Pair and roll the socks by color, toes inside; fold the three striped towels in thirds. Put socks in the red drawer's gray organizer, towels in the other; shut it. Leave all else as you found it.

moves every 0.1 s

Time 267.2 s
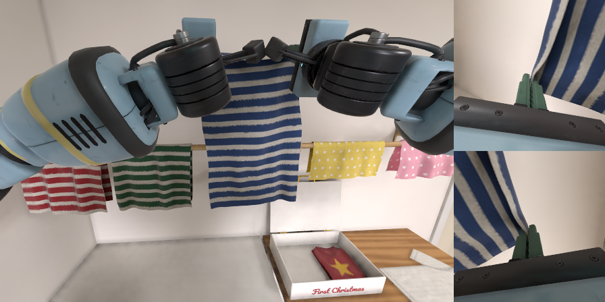C515 R534472355494462592503407462002e606514274 L486472353494463593497593537002e419521290 E500515

R500546501493500500500e508513503 L501545501494500499500e494518507
R500547502493500500500e508514504 L500546501493500500500e496518507
R500547502492500499500e507514504 L500546501493500500500e495518506
R500548503489500499500e505511503 L501548503490500499500e497516505
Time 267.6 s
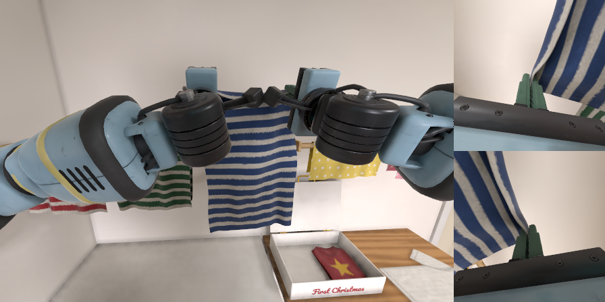C515 R534494356493474596502403474002e609520275 L486494353494473596498596527002e416529293 E500515

R499551504486500499500e503509503 L500551505486500499500
R499549504485500499500e503507502 L500550505484500499500
R500551505484500499500e501509504 L500552505484500499500
R500552505484500499500e501509504 L500551505484500499500
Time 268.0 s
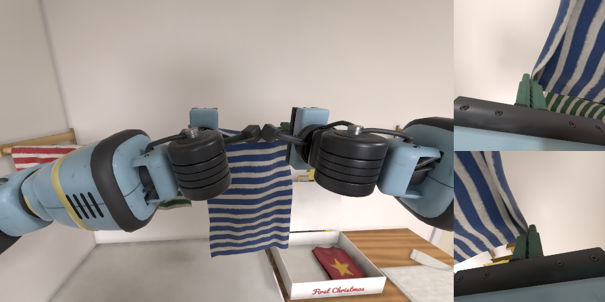C515 R534513357493492599500400492002e610524276 L487513355493492599499600508002e416536295 E500515

R500550504484500499500 L500550504484500499500
R500552504484500499500 L499553504484499499500
R499551503484500499500 L500551504484500498500
R499551503484500499500e499508505 L500551504484500498500
